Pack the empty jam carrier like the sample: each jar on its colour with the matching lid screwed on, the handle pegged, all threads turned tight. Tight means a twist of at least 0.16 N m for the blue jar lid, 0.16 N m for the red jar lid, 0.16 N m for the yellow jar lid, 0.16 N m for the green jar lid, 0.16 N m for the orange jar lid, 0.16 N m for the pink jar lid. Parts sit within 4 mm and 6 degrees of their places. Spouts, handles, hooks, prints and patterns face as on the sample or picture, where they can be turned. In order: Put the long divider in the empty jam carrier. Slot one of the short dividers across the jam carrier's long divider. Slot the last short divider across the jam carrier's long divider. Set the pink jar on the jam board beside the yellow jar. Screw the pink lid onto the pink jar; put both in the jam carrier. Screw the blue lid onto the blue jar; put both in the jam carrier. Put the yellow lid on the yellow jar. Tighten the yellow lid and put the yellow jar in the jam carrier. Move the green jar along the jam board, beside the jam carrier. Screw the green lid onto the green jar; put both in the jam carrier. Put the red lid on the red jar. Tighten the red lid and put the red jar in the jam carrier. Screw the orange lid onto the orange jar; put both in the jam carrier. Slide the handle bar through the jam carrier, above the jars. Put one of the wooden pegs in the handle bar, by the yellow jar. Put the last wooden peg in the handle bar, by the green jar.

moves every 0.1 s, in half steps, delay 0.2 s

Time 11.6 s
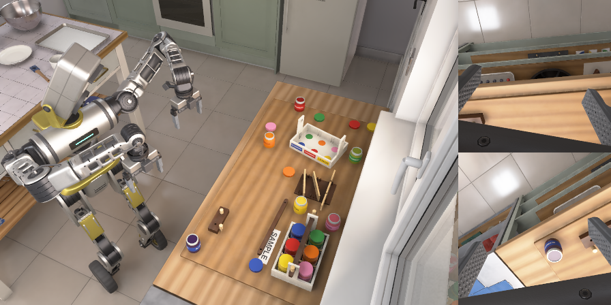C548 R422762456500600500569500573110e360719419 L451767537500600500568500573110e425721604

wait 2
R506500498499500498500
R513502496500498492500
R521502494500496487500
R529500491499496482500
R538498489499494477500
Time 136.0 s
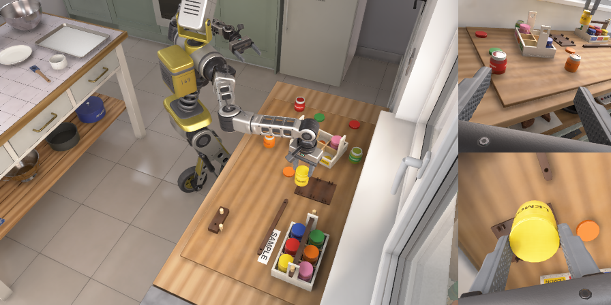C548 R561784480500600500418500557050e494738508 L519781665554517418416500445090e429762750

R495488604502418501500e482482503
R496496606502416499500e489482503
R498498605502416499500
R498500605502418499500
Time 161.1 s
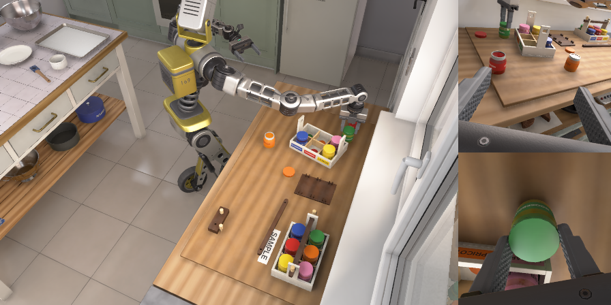C548 R625814563500600500591500459050e554762552 L519781665554517417416501446090e429762750

R500506500500606500500
R500506500500606500500
R500506500500606500500
R500506500500606500500
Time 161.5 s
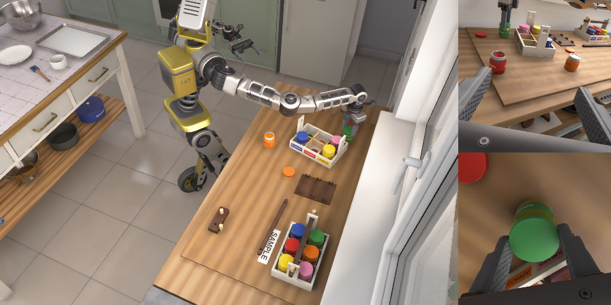C548 R625814564500600500535500406050e554762552 L519781665554517417416501446090e429762750

R499506498500606500500
R499506498500606500500
R500506500501606502500
R500506500501606502500
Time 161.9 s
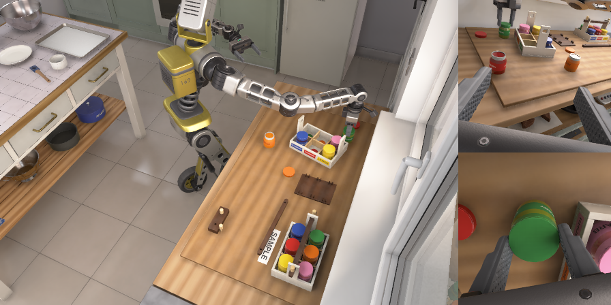C548 R625814564501600500458500409050e553763552 L519781665554517417416501446090e429762750

R500506500501606502500
R500506500500606500500
R498506501500606500500
R498506501501598502500
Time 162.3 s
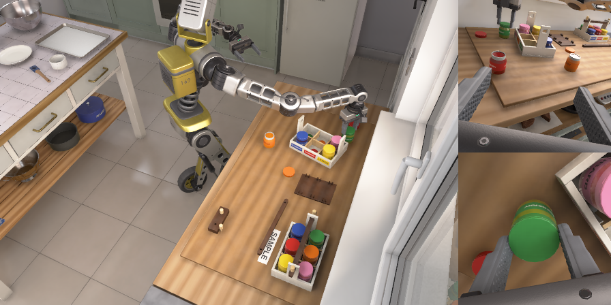C548 R625815564500600500406500466050e554764554 L519781665554517417416501446090e429762750

R498506501501584502500
R498506501501550502500
hold
R498506501501504502500
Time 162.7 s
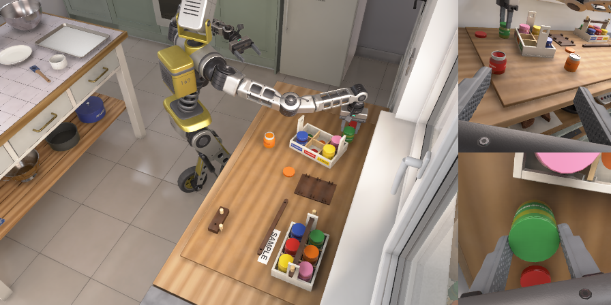C548 R625815564500600500407500536050e554764554 L519781665554517417416501446090e429762750

hold
R498502501
R498488501500496500500
R495470504500486500500
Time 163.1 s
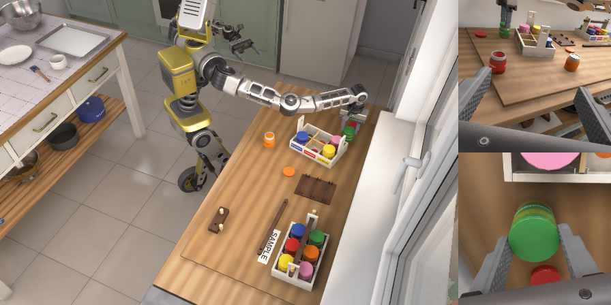C548 R625815564500600500410500543050e554764554 L519781665554517417416501446090e429762750

R486446508500458500500
R471436515500428500500
R455444524500414500500
R440458530501410502500
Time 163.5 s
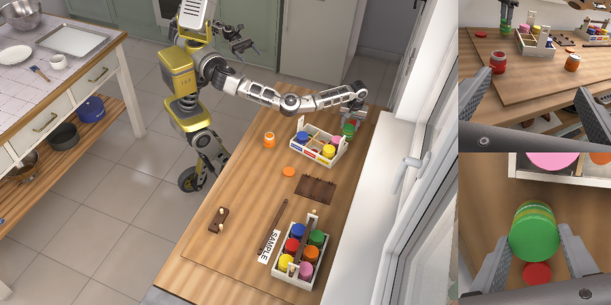C548 R624809565500600500404500529050e553763552 L519781665554517417416501446090e429762750

R433470535501410502500
R430478538502410499500
R428486540500408500500
R427492541501408502500 L503500497
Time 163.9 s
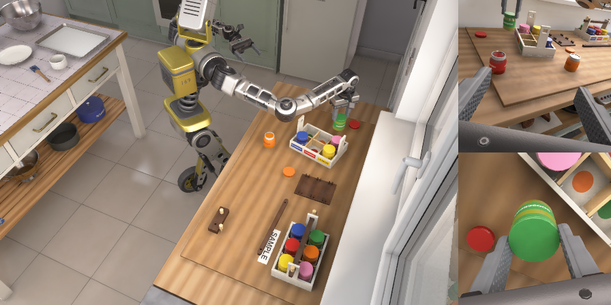C548 R612799571500600500407500463050e548761542 L519781665554517417416501446090e429762750

R427496541501410502500 L517502480
R428498538501410502500 L534502459
R428500538501408502500 L555508431500502500500
R428500540500408500500 L571516408500506500500
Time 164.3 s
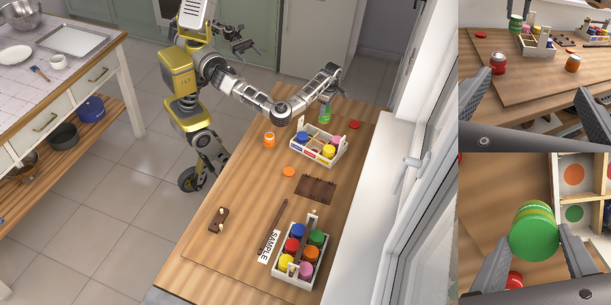C548 R598797578500600500446500416050e543759534 L520781665554517417416501445090e432763750

R430502540500410500500 L574526399500510500500
R428504540501410502500 L572538399500514500500
R428506540501410502500 L566552401501518502500
R428510540502408501500 L559562403500522500500e591558414
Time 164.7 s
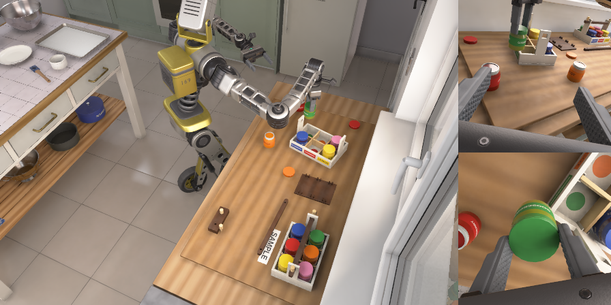C548 R582797587501600499512499401050e540758530 L532784648551517415414501449090e457765743

R432516537502410501500 L551574405500522500500e574566405
R435522534500414500500 L544582410500522500500e559568397
R448528528500424500500 L536580412500516500500
R465532521500438500500 L531572416500510500500
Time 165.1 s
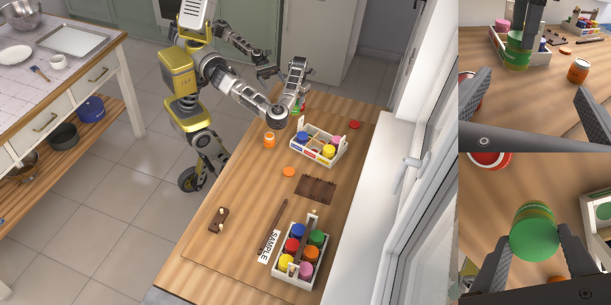C548 R567799595500600500573500432050e539759530 L546795626537517409407500462090e477778725

R481528512501458502500 L526554426
R493518504500474500500 L519536438
R498508501500488500500 L512520457
L508510472500498500460
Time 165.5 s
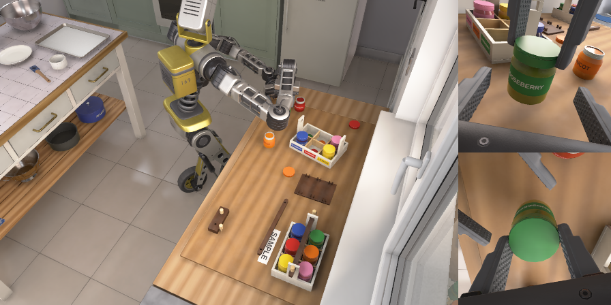C548 R556806601500600500598500481050e540761531 L555813605527517405404500473090e486789703

L505504488500498500460
L501502498500500500460
L500500500502500499460
L498500501500500500490
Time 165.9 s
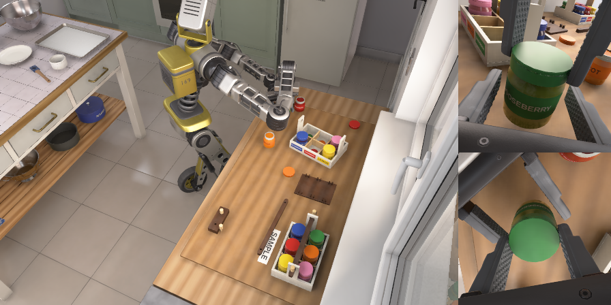C548 R556807601500600500599500486050e540761531 L557815598528517405404500472055e487791695

L498500501500500500490
L498500501500500500490
hold
hold
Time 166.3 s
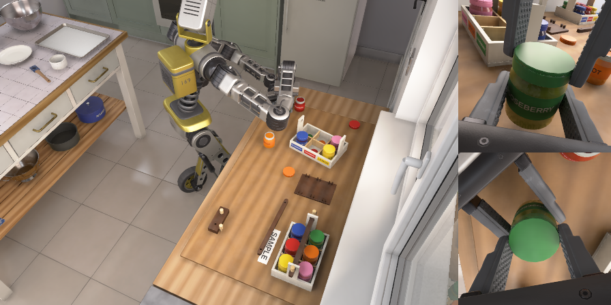C548 R556807601500600500599500486050e540761531 L557815598528517405404500472051e487790695

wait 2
R500500500500534500500
R500500500500570500500
R500500500499592498500
R500498500499600498500
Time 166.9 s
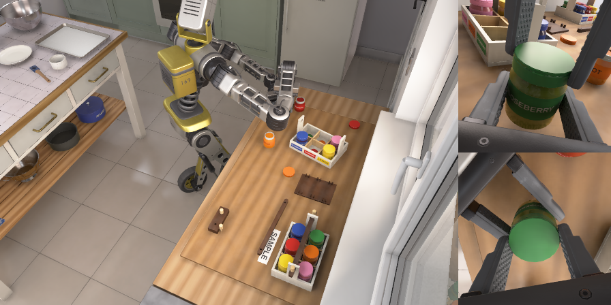C548 R556807601499600500595501469050e540761531 L557816598528517405404500472051e487790696

R500498500500602500500
R500500500500602500500
R500500500499604498500
R501500502499604498500
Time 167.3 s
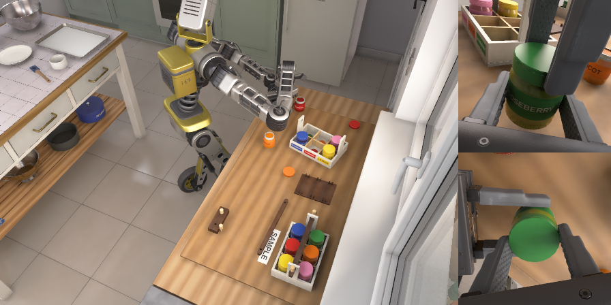C548 R555807601499600500549501413050e540762531 L557815598528517405404500472051e487790696

R501500502500602500500
R501500502500602500500
R501500502500604500500
R501500502500602500500
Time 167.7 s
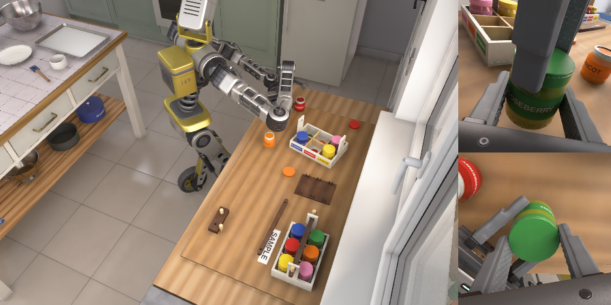C548 R555808602500600500474500403050e540763532 L557816598528517405404501472051e487790696

R501500502500594500500e502494499
R502500499500582500500 L500498500500500500500
R502498499500552500500
hold
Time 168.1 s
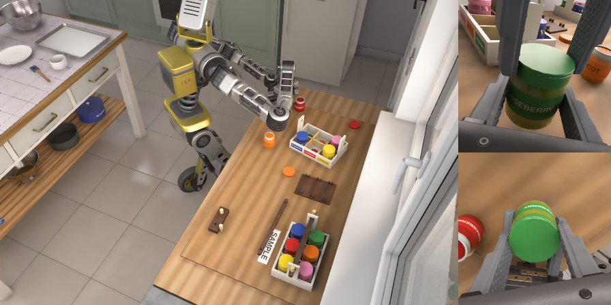C548 R555808602500600500417500444051e540763532 L556816598526517405404500473051e487790696

hold
hold
L500500500500498500539
hold
hold
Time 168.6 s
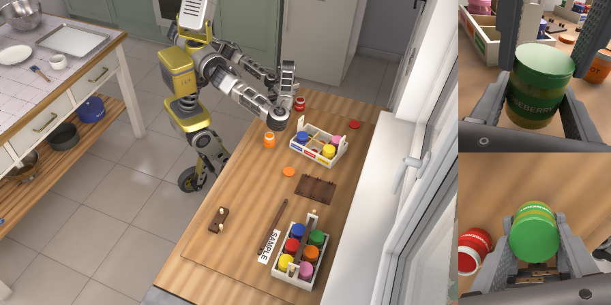C548 R556808602500600500410500457050e540763532 L557815598527517405404500473051e488790696

R498500501
L498498513
L489490534
R500486500500496500500 L481470562
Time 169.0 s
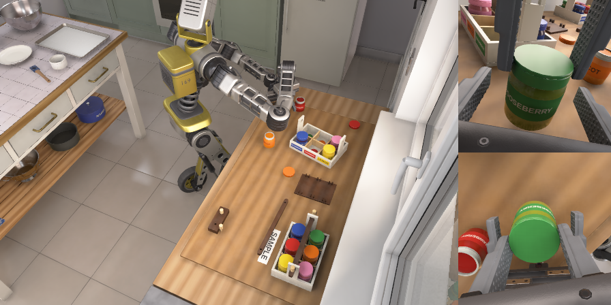C548 R556808602500600500409500458050e540763532 L557815598527517405404500472090e488790696

R502466499500486500500 L471446586500498500500
R507438494500474500500 L466426596500492500500
R515408487500462500500 L462418595500484500500
R529398471499454498500 L456418590500480500500
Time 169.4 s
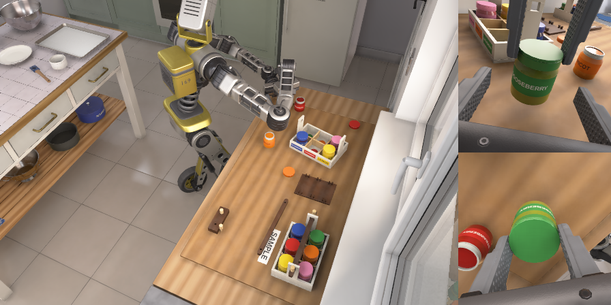C548 R556805602500600500411500454050e541762532 L553809611528517406404500471090e484786710

R545406455499450498500 L448424591498478501500
R561430438500450500500e485466479 L443436594498478501500
R574458426498450501500 L436448599500482500500
R582480419499450498500 L431460596499486498500
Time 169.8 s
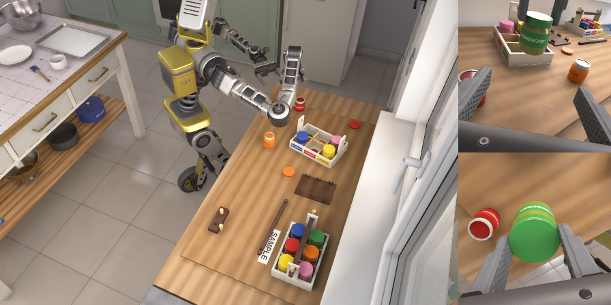C548 R560787597500600500428500431050e541757532 L545793629540518410409500459090e471772733

R584494419499450498500 L429474592500490500500e379478549
R578500425499454498500 L437484582500494500500e388488531
R567502436498460499500 L449492565e405496518
R550502452498470499500 L462498547e433504505
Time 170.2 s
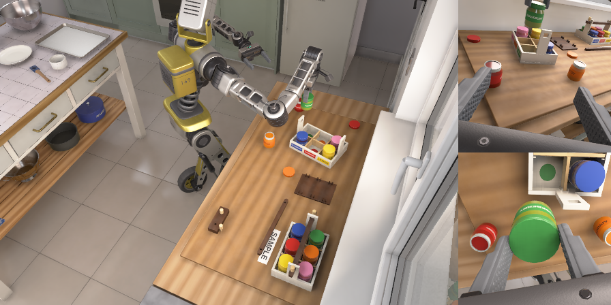C548 R579778579500600501463501407050e537753527 L528782653553517417416500446090e447763747

R533502469499482498500 L476500532500500500500e454506501
R516502485499490498500 L487502519e473500502
R507500494
hold
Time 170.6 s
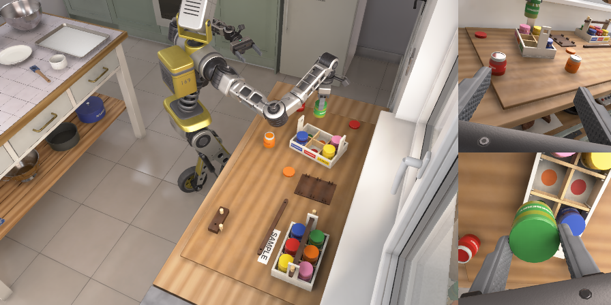C548 R589778568500600500484500401050e537753528 L520781664554517418416500445090e430763750

hold
hold
R481510506
R465526508
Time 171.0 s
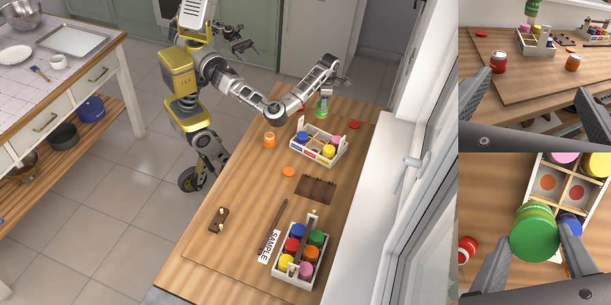C548 R591779567500600500487500401050e538753528 L519781665554517418416500445090e429762750

R460550506
R464572505
R478584504501500502500
R492584502
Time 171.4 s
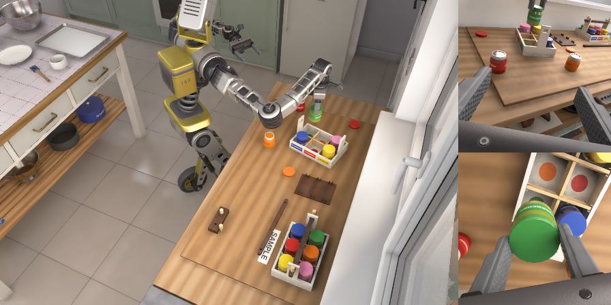C548 R585785568501600500487500401050e532750523 L519781665554517418416500445090e429762750

R500576500
R500564500
R500548500
R500536500
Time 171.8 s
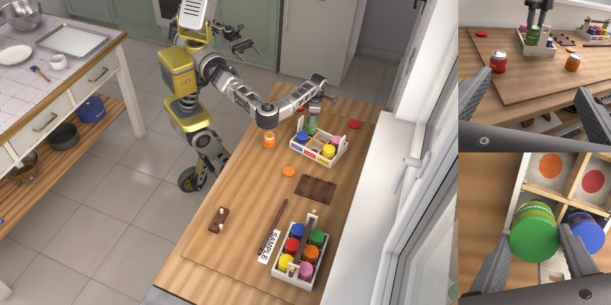C548 R582803569500600500487500401050e529749520 L519781665554517418416500445090e429762750

R500524500
R500514500
R500506500
hold
